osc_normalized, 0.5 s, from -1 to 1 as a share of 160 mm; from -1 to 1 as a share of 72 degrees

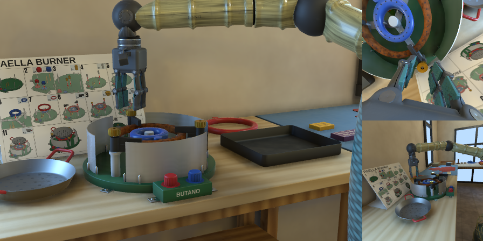R 890 96 133, 0 0 -100, 86 51 0, 42. Base. Camera -290 748 406, 80 -55 -24, -57 -82 0

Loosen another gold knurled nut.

[0.006, -0.003, -0.073, 0.000, 0.000, 0.000, 0.26, 0.000, 0.000, 0.000]
